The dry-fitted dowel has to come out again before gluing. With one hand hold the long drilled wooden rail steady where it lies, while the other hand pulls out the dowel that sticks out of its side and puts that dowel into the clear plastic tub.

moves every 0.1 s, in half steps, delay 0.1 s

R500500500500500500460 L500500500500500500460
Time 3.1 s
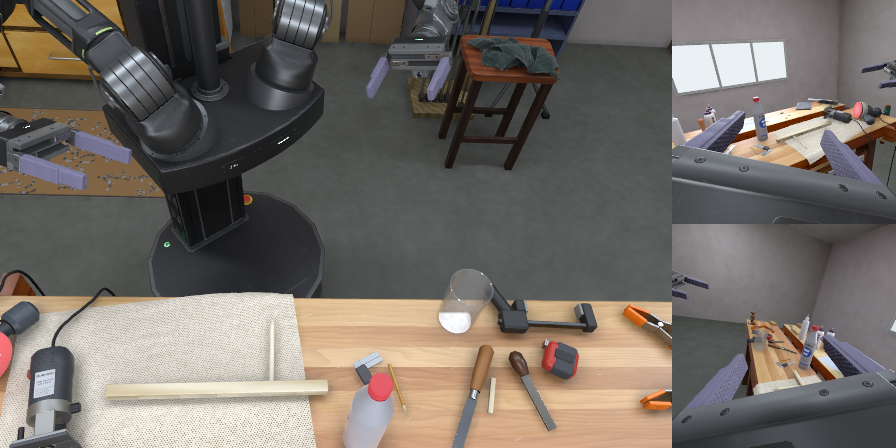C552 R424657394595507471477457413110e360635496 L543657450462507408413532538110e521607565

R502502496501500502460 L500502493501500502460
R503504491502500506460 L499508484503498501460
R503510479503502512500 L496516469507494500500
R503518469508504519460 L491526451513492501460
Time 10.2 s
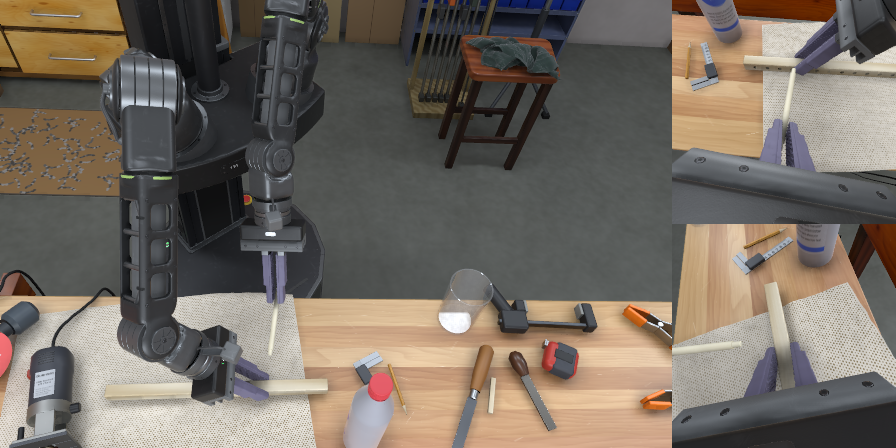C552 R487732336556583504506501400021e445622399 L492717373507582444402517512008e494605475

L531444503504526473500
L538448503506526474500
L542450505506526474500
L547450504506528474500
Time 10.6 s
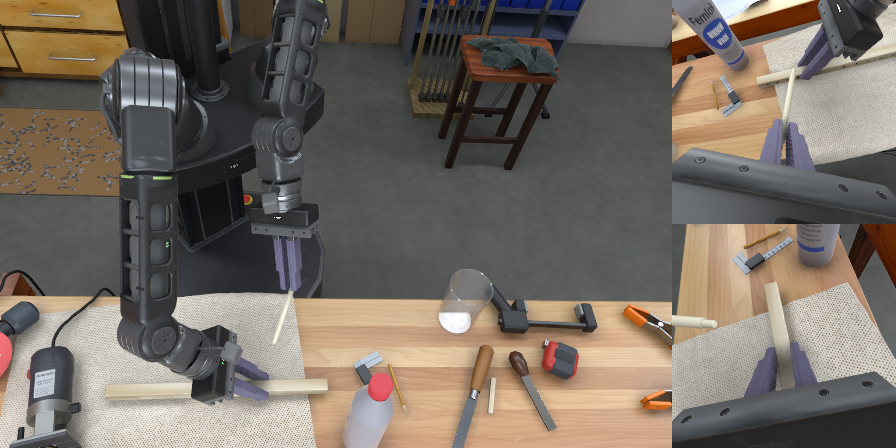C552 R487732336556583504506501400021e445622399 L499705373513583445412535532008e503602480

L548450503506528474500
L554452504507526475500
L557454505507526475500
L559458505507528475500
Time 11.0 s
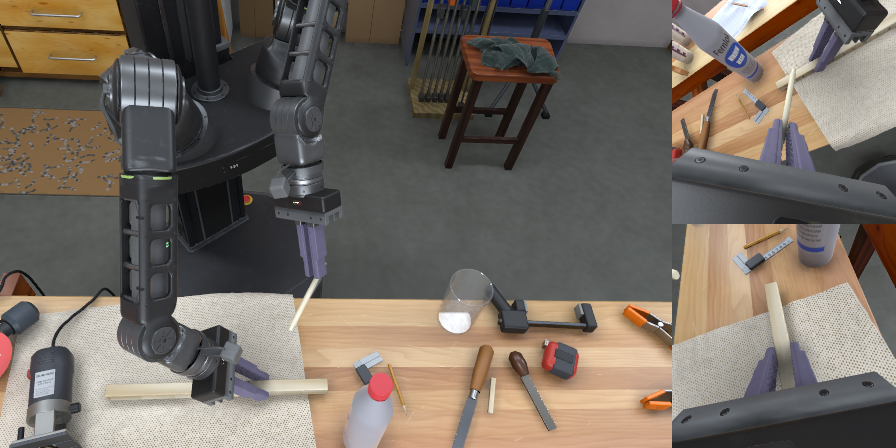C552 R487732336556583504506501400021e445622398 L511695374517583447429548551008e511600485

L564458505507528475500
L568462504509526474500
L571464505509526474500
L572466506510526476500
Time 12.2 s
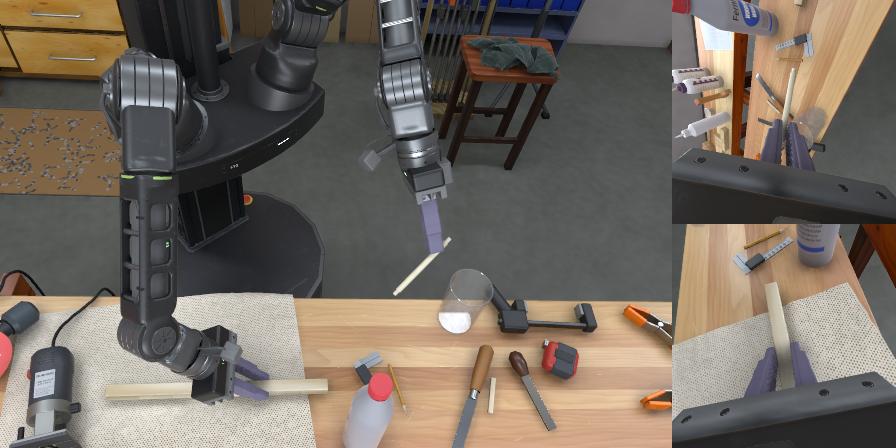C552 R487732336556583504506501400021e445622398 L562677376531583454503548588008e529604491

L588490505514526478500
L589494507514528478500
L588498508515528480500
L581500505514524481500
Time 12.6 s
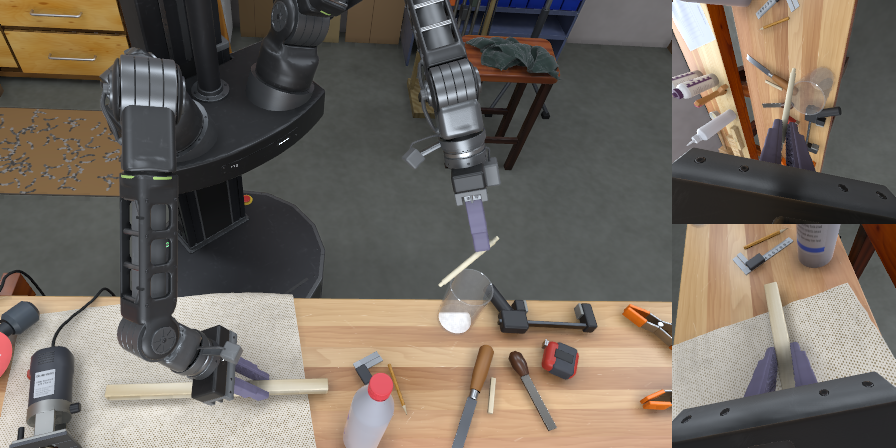C552 R487732336556583504506501400021e445622398 L581675377534583457528535589008e536610488

L568502504512520482500
L548502506508514487500
L528502505505510494500
L512500504
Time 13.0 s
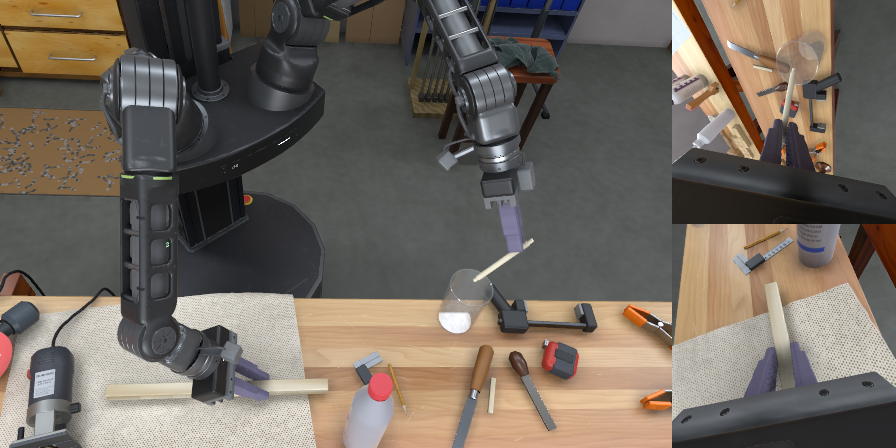C552 R487732336556583504506501400021e445622399 L592676378537583459542525587008e540615486

hold
hold
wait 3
L497498502
hold
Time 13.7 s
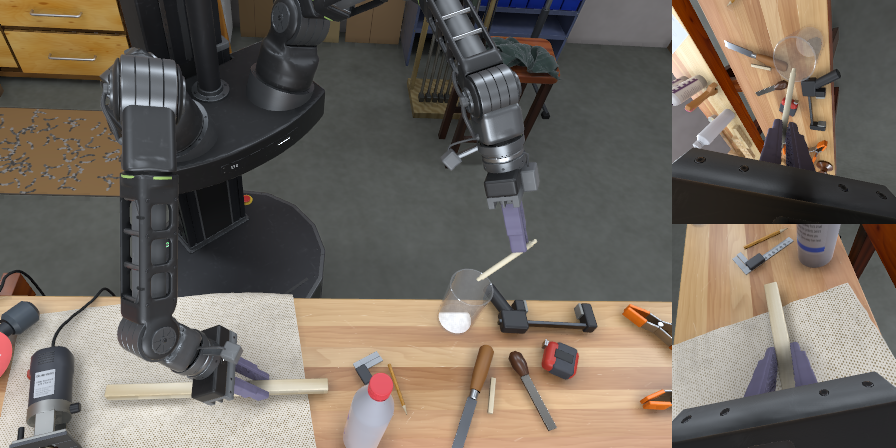C552 R487732336556583504506501400021e445622398 L593676378537583459542525587008e540615486

hold
hold
L493504497501502497500
L487514495501504494500
L483536492503506493500
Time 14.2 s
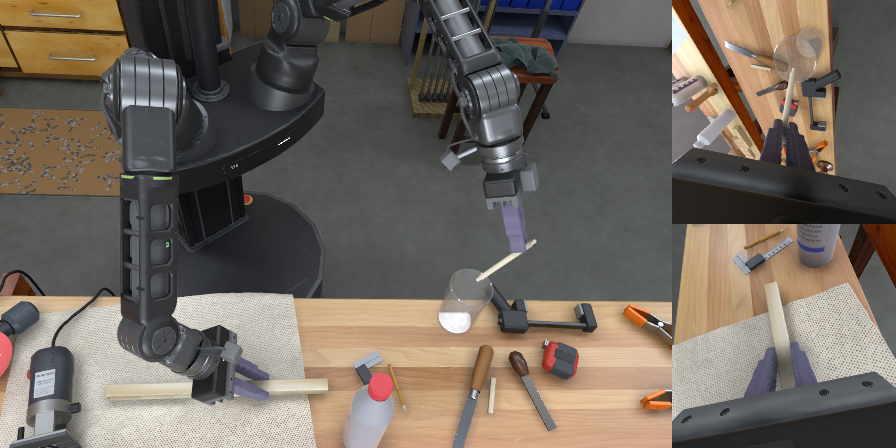C552 R487732336556583504506501400021e445622398 L592677377537583458543524587008e539615486

L481556494505508489500
L479574495507512485500e486504480
L475580493506512484500
L477578494506512484500
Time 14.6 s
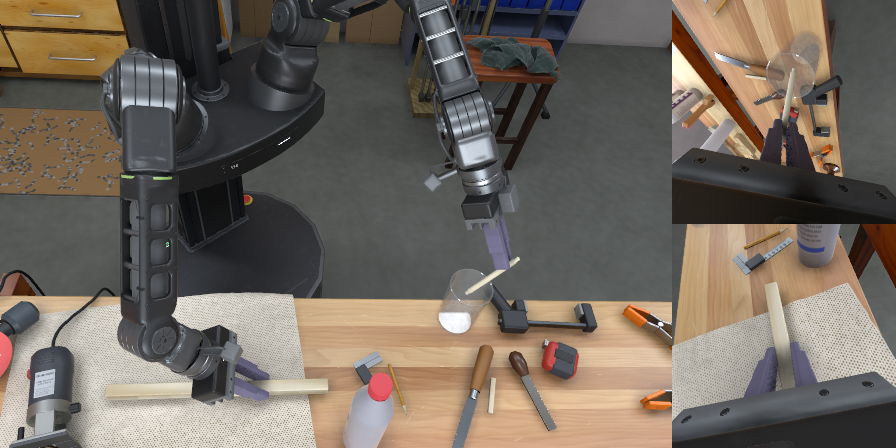C552 R487732336556583504506501400021e445622398 L587691375541581459551516584008e537615482

L479570495505510487500
L485554496505508489500
L487540499504506492500
L491526501503504493500
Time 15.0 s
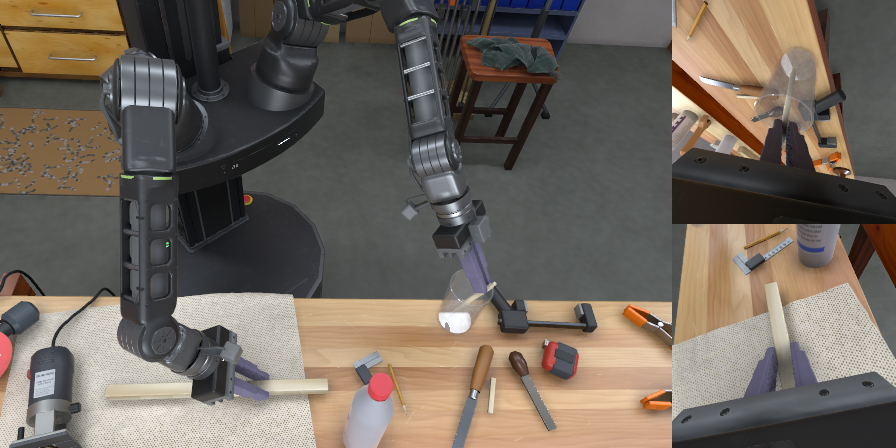C552 R487732336556583504506501400021e445622398 L583705373546579459558508581008e535618477

L496516501
L497506499
L499500503
hold
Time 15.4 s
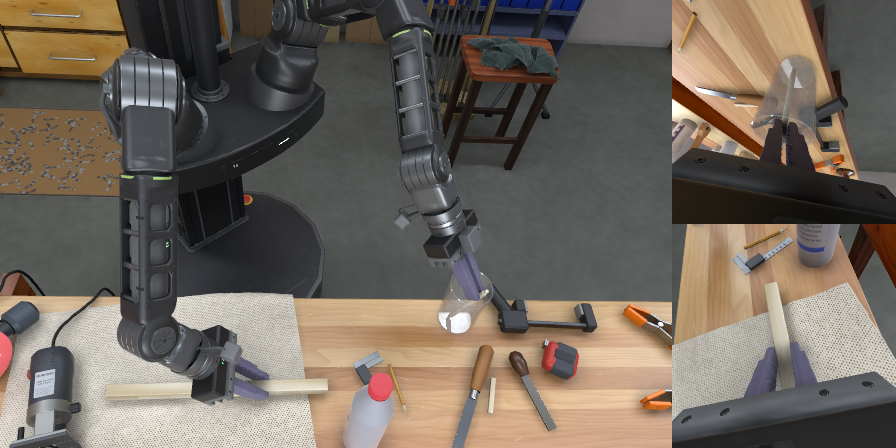C552 R487732336556583504506501400021e445622398 L582709373547578459559506580008e534619476

hold
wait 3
L502498503
hold
hold
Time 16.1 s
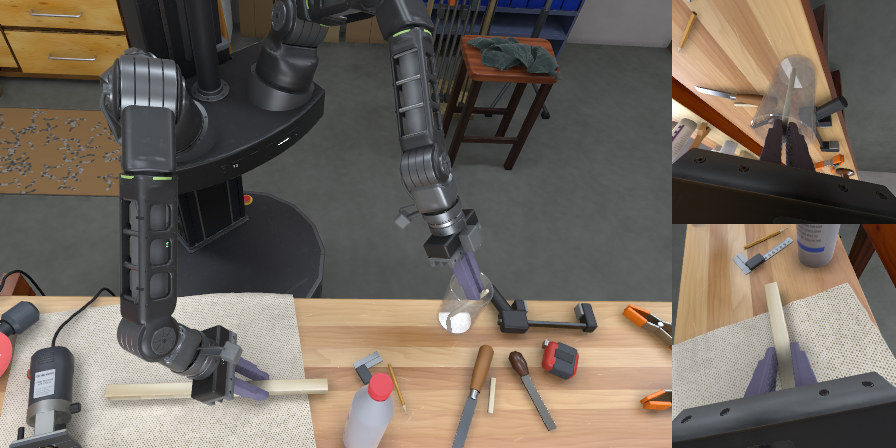C552 R487732336556583504506501400021e445622398 L583708373547578459559506580008e534619476

hold
R499498503500500500516 L499498503500500500510
hold
hold
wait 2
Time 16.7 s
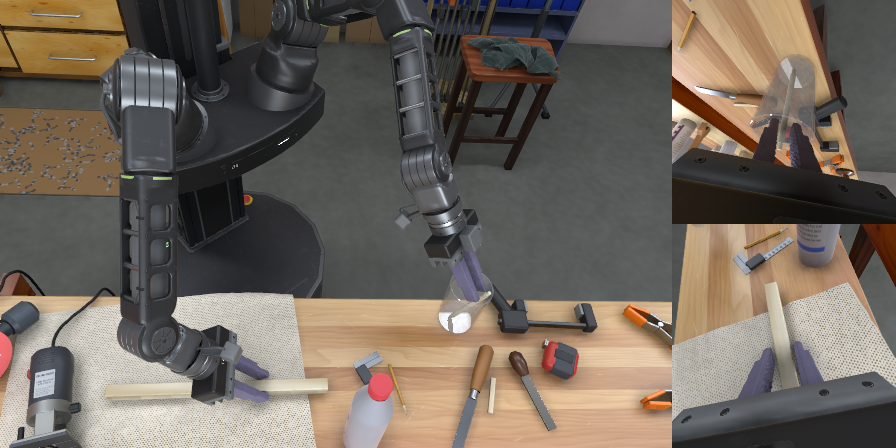C552 R487732336556583504506501400037e445622398 L583708373547578460559506580018e534619476

hold
R498494501 L499494503
R496486501 L496488505
R491472501 L491474508
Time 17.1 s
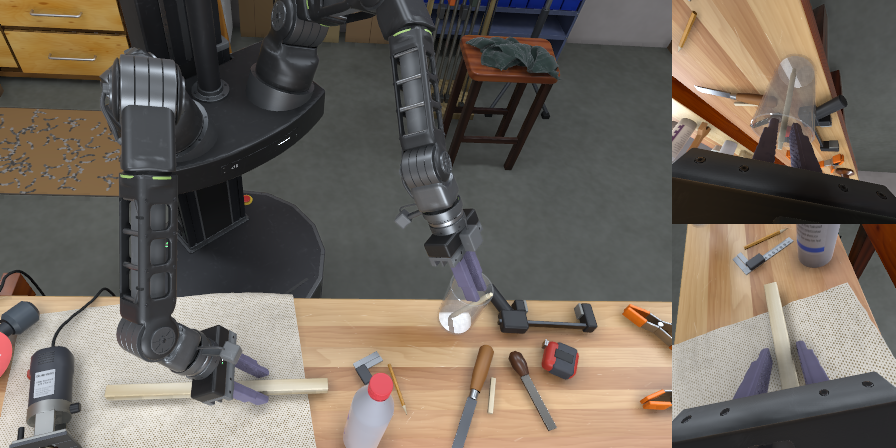C552 R487731336556583504506501400037e445621399 L582707373547578460559506580018e534618476

R487458502 L486460512
R479444502e492474520 L482446517
R474432501 L477434523
R472432502 L475434524
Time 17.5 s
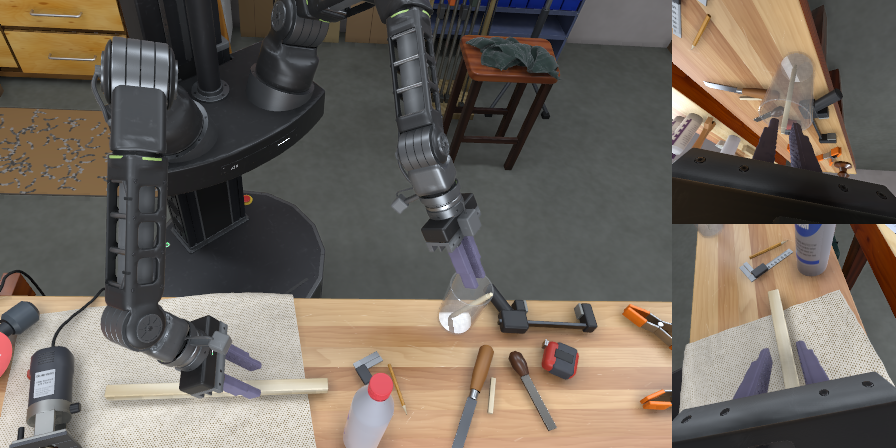C552 R482720335556583504506501400037e442615403 L579696376547578459559506580018e532612482

R472440502 L476440521
R478456500500500500500 L481456518
R486470500 L487472513
R493484500 L495486506
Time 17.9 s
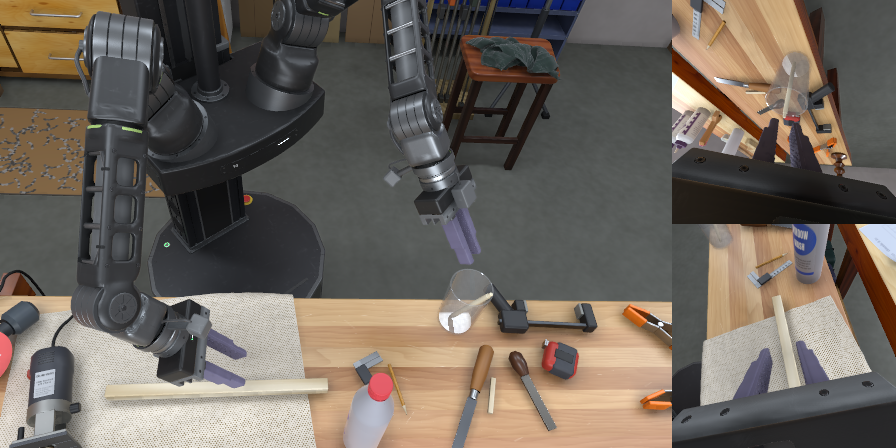C552 R478710335556583504506500400037e438611406 L574687380547578459559506580018e531607488

R498492501 L498494504
hold
R499498503
hold
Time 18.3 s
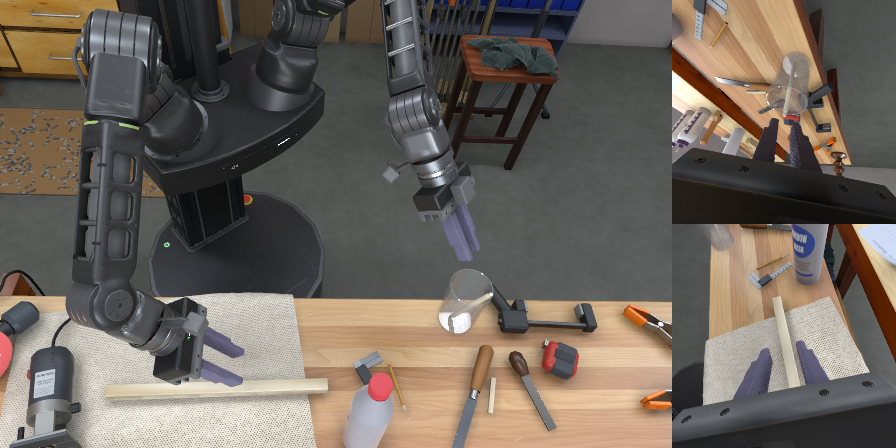C552 R477709335556583504506501400037e438610406 L574686380547578460559506580018e530607488

hold
hold
hold
hold
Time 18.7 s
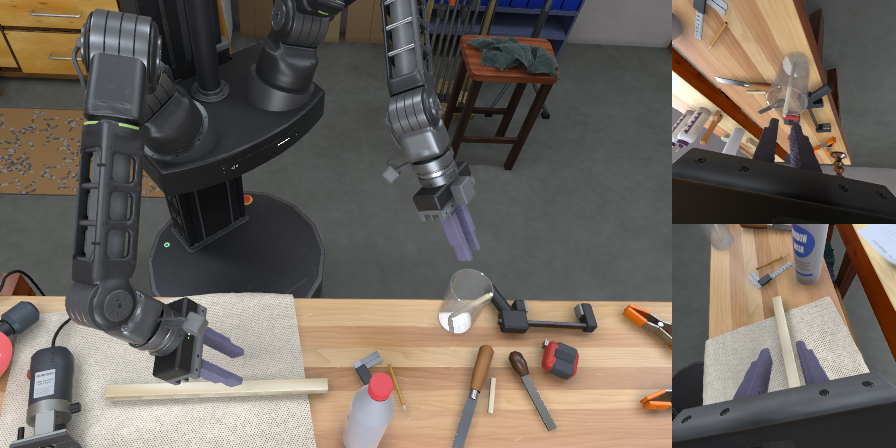C552 R477709335556583504506501400037e438610406 L574686380547578460559506580018e530607488

hold
hold
hold
hold
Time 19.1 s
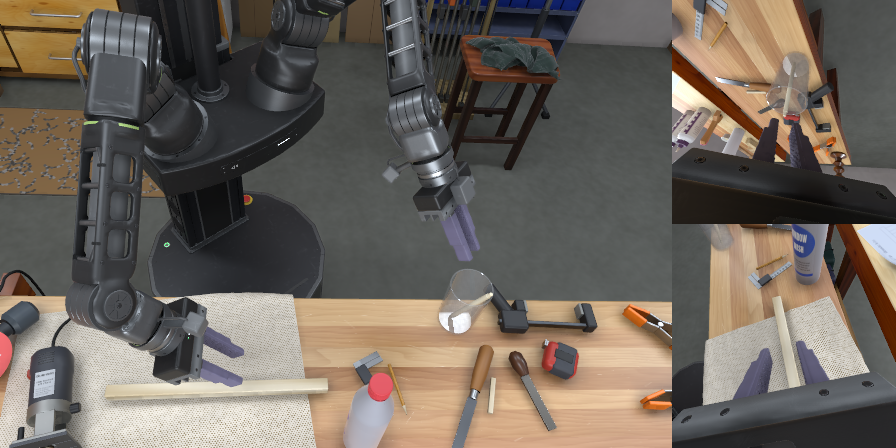C552 R477709335556583504506501400037e438610406 L574686380547578460559506580018e530607488

done
